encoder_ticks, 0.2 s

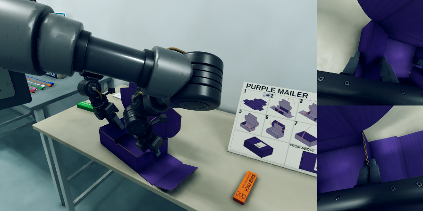R joints 73 37 -119 113 -41 -51 -34, 477 -236 41, 46 3 -89, 7 -100 0, 3. L joints 73 7 -112 104 -54 -47 3, 452 -12 65, 40 -25 -88, 4 -96 29, 46. Torso joints 837. Base. Camera 39 -705 567, 61 65 -45, 73 -68 2
2881,2474,695,3330,1582,1466,1664,3,2875,2124,774,3234,1436,1513,2080,46,837,0,0,2048

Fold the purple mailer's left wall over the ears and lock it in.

2878,2473,693,3323,1592,1474,1650,4,2864,2041,755,3155,1305,1513,2156,31,837,0,0,2048
